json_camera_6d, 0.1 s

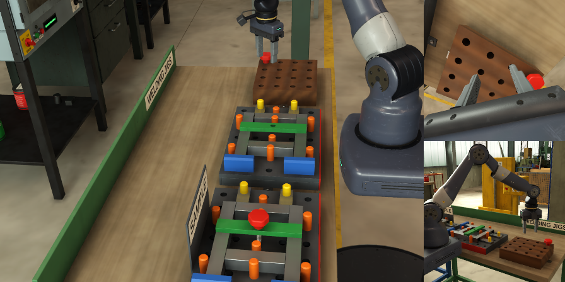R 178 -276 1736, 7 84 53, -60 -40 70, 57. Base. Camera 842, -6 -84 -54
{"arm": {"position": [0.178, -0.276, 1.736], "rotation": [-0.799, 0.366, -0.477, -0.597, -0.396, 0.697], "gripper": 0.057}, "base": [0.000, 0.000, 0.000]}

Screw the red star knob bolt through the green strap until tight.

{"arm": {"position": [0.181, -0.303, 1.780], "rotation": [-0.726, 0.409, -0.552, -0.684, -0.351, 0.640], "gripper": 0.057}, "base": [0.000, 0.000, 0.000]}
